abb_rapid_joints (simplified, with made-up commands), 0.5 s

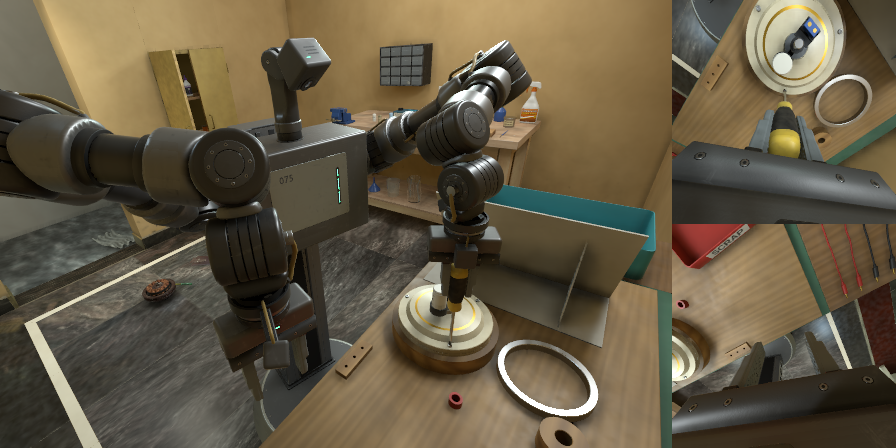R joints 133 34 -122 110 -72 30 -19, 490 -271 248, 0 0 -100, 0 -100 0, 56. L joints 124 8 -112 97 -70 31 133, 510 74 229, 0 1 -100, 70 72 1, 29. Torso joints 690. Base. Camera 787 -345 634, -75 46 -48, 56 83 -7
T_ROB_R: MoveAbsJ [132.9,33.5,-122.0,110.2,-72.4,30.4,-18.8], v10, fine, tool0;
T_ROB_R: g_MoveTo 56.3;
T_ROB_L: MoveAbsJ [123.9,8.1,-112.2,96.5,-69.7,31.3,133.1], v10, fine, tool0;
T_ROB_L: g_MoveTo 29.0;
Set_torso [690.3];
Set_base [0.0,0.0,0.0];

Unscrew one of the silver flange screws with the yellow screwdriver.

T_ROB_R: MoveAbsJ [132.9,33.5,-122.0,110.1,-72.5,30.4,-18.8], v10, fine, tool0;
T_ROB_L: MoveAbsJ [126.9,7.6,-115.7,97.2,-65.5,33.7,94.8], v30, fine, tool0;
T_ROB_L: g_MoveTo 0.0;
Set_torso [689.5];
